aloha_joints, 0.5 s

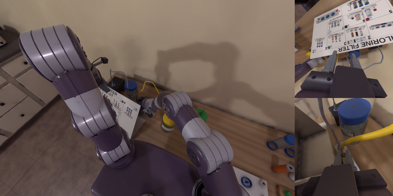R joints -48 58 22 73 -41 -26 24, 416 310 93, 25 71 -66, 94 -34 -1, 13. L joints 55 15 -3 119 23 52 72, 306 426 322, 24 -19 -95, 62 79 0, 44. Torso joints 802. Base. Camera 7 34 827, 53 25 -81, 42 -91 0
[0.967, 0.262, -0.052, 2.071, 0.397, 0.915, 1.256, 0.47, -0.845, 1.007, 0.378, 1.281, -0.723, -0.447, 0.425, 0.14, 0.802, 0.000, 0.000, 0.000]

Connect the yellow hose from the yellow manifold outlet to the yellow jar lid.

[0.967, 0.263, -0.052, 2.071, 0.396, 0.915, 1.256, 0.47, -0.844, 1.054, 0.381, 1.241, -0.706, -0.455, 0.406, 0.00, 0.802, 0.000, 0.000, 0.000]
